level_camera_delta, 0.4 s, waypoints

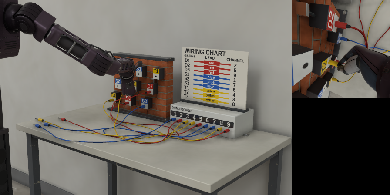R -85 421 2064, -20 35 91, 32 91 -28, 0, tips 9 34 103, 14 42 105, 6 37 53, -8 35 48, -18 34 44. Base. Camera 561, 0 22 98, 100 0 0

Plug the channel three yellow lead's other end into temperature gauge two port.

R500499499501501499500t504505498i501495497m500500503r500500501l500500500 B500500500
